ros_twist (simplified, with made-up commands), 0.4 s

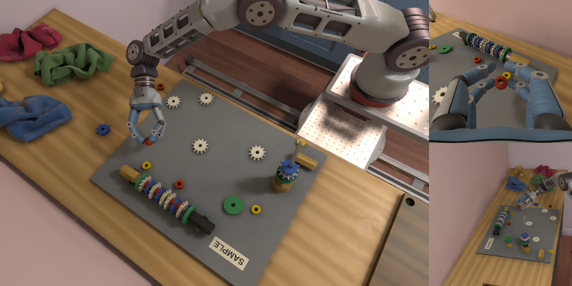R 850 -485 93, 72 55 -42, 61 -79 1, 13, tips 18 -15 145, 18 14 145, -18 19 146, -18 -18 146. Base. Camera 1074 -55 853, -37 -30 -88, -57 82 -4

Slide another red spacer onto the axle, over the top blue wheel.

twist: {linear: {x: -0.057, y: 0.183, z: 0.124}, angular: {x: 0.00, y: -0.01, z: 0.13}}
gripper: {position: 0.013}
thumb: {thumb_x: 0.000, thumb_y: 0.000, thumb_z: 0.000}
index: {index_x: 0.000, index_y: 0.000, index_z: 0.000}
middle: {middle_x: 0.000, middle_y: 0.000, middle_z: 0.000}
ring: {ring_x: 0.000, ring_y: 0.000, ring_z: 0.000}
cmd_vel: {linear: {x: 0.000, y: 0.000}, angular: {z: 0.000}}
